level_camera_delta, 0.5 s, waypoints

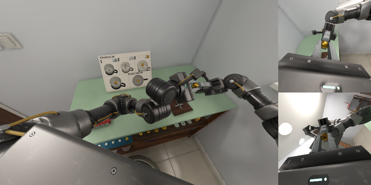R 262 295 298, -86 -39 -32, -49 80 35, 21. L 242 287 289, 84 32 44, 24 51 -83, 22. Base. Head 18 49. Camera 620, 0 75 66, 100 0 0

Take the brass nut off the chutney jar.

R512508508500501499515 L500500500500500500478 B500500500
